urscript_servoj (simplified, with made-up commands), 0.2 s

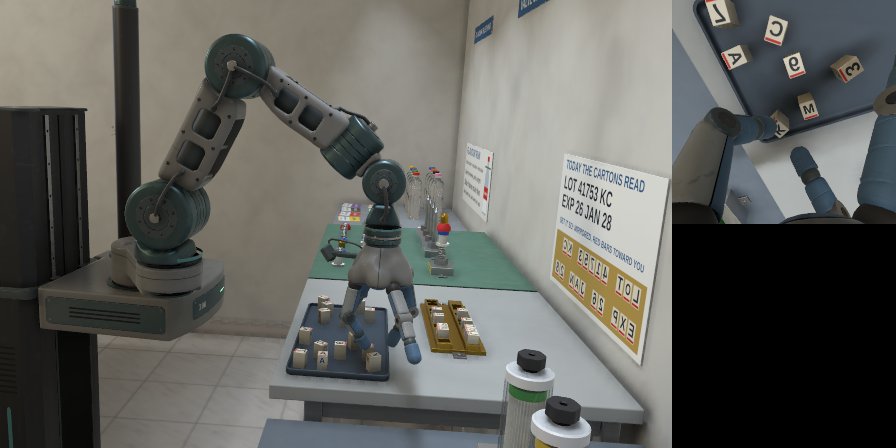R joints 53 -56 19 113 2 47 -28, 520 -126 59, 2 -3 -100, 87 49 1, 27, tips 0 -23 158, 124 0 138, 0 23 158, -124 0 138. Torso joints 588. Base. Camera 570 -1082 437, -13 97 -19, 99 14 5
servoj([0.9225, -0.9708, 0.3278, 1.9803, 0.0402, 0.8127, -0.4876])
rq_move(212)
set_thumb([0.000, -0.023, 0.158])
set_index([0.124, 0.000, 0.138])
set_middle([0.000, 0.023, 0.158])
set_ring([-0.124, 0.000, 0.138])
set_torso([0.588])
set_base([0.000, 0.000, 0.0000])

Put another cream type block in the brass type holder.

servoj([0.9333, -0.9734, 0.3255, 1.9950, 0.0446, 0.8094, -0.5161])
set_base([0.000, 0.000, 0.0006])
